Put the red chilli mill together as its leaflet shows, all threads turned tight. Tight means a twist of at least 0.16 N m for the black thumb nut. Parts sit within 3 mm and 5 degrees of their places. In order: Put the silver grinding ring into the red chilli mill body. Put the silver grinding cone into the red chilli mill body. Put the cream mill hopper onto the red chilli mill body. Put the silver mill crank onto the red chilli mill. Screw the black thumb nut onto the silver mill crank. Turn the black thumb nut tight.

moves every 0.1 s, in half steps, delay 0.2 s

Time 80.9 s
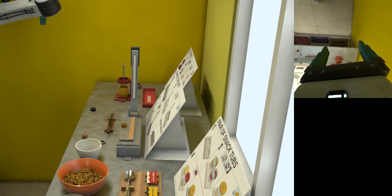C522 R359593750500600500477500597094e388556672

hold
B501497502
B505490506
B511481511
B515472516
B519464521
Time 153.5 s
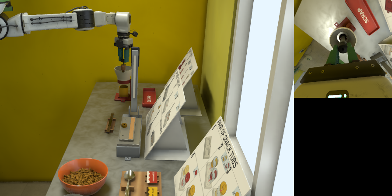C522 R470642740500600501584500445029e429572664

R500506500
R500506500
R498504499
R498506499
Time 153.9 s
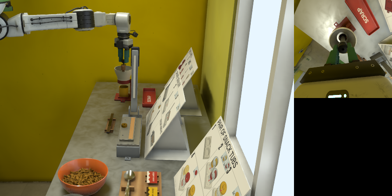C522 R470643740500600500584500445029e429572665

R500508500
R500506500
hold
R500498500
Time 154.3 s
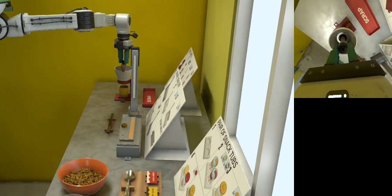C522 R470644740500600500584500445029e429573665

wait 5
R500498500500506500500
R500498500500514500500
R500498500500532500500
R500498500500550500500
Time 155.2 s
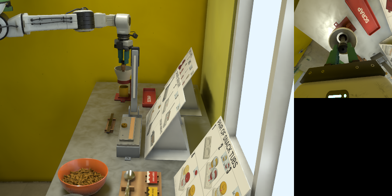C522 R470644740500600500584500445029e429573665

R500498500500576500500e499496502
R500498500500598500500
R500498500500608500500e498488504
R500498500501610498500
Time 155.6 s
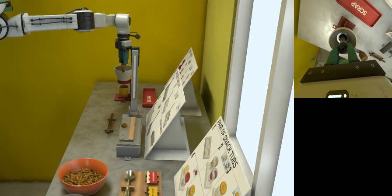C522 R469644740500600500558500418029e429573665

R500500500501610498500
R501500498500610500500e498490504
R501500498500612500500
R501500498500612500500
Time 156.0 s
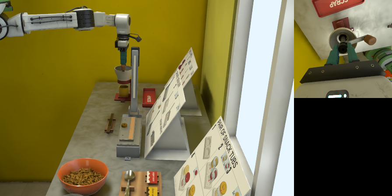C522 R469644740501600500482500402029e429572665

R501500498500610500500e497492501
R501500498501610498500
R499500497501610498500
R499498497500610500500e498488499
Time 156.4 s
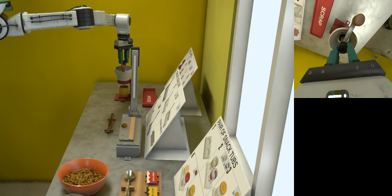C522 R470644740500600500422500437029e429570666

R499500497500610500500
R499500497500610500500e498488504
R499500497500610500500
R499500497500612500500e497486505
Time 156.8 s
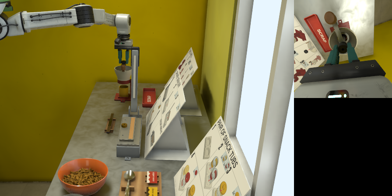C522 R470645740500600500403500523029e428568666

R499500497500612500500
R499500497500610500500e497486505
R498500499500610500500
R498500499500610500500e495484506
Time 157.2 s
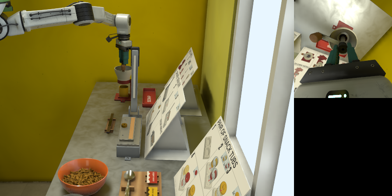C522 R470645740500600500449500586029e428566667

R498500499500610500500
R498500499500610500500
R498500499500610500500e494484508
R498500499500610500500
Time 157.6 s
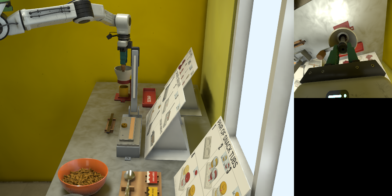C522 R470645740500600500527500596029e427563669

R498500499501610498500
R498500499501606498500e493480510
R498500499500588500500
R498498499500562500500
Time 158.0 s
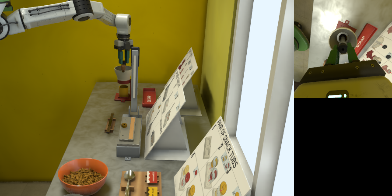C522 R470645740500600500588500547029e426561670

R500498500500534500500
hold
hold
hold
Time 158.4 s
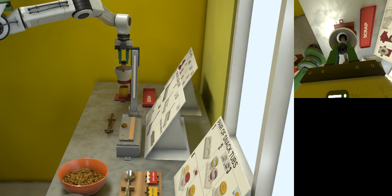C522 R470645740500600500600500501029e425558672

R500498500500494500510
R500498500500486500500
R500498500500468500500
R500498500500448500500
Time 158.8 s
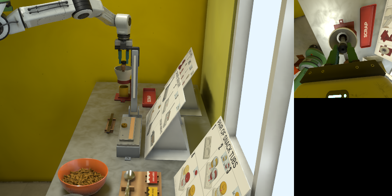C522 R470645740500600500600500501029e425559672

R500498500500422500500e503506495
R498500499500400500500
R498500499500390500500
R500500500500388500500e506514492
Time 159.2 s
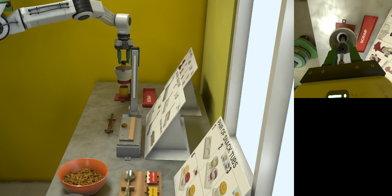C522 R470644740500600500593500538039e425560671

R500500500500388500500
R498500499499388502500e505514496
R501500498499388502500
R500498500500386500500e505512496
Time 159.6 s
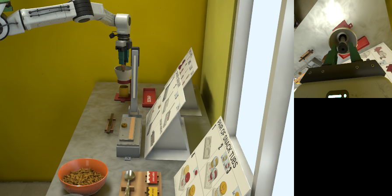C522 R470644740501600500536500593039e427563669

R500502500500386500500
R499498502500388500500e502510496
R500500500500388500500
R498498499500388500500e504508497
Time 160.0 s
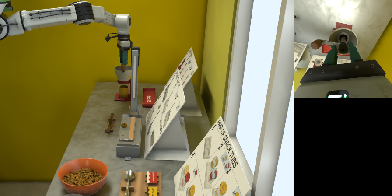C522 R470645740500600500465500594039e428566667

R498500499500388500500
R500498500500388500500e503510499
R501500498498388499500
R500500500500388500500e501508498
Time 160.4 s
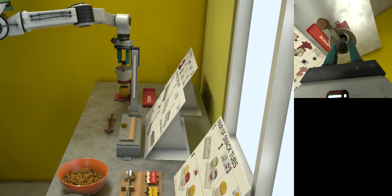C522 R470645740500600500408500539039e428568666

R500500500500388500500
R500498500500388500500e501506498
R500498500500386500500
R500500500500386500500e501508498
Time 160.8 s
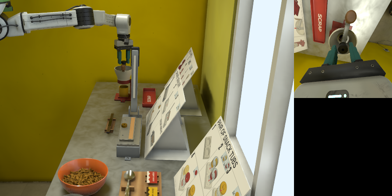C522 R470645740500600500409500459039e429570666

R500500500500388500500
R500500500500388500500e500502500
R500500500500388500500
R500498500500388500500
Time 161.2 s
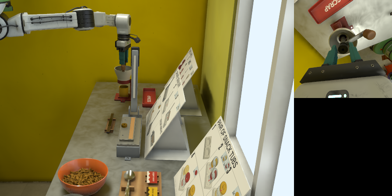C522 R470645740500600500479500402039e429572665

R498500499500388500500e500504496
R500500500500392500500
R500498500500412500500
R500500500500438500500
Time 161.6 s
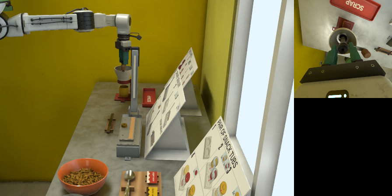C522 R470645740500600500557500418039e429573665

R500498500500466500500
hold
hold
hold
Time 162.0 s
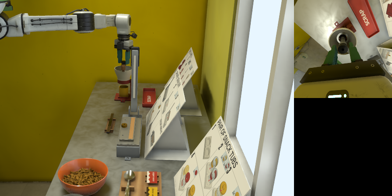C522 R470645740500600500589500454039e429575665

R498500499500506500478
R498500499500514500500
R500498500500532500500
R500498500500552500500
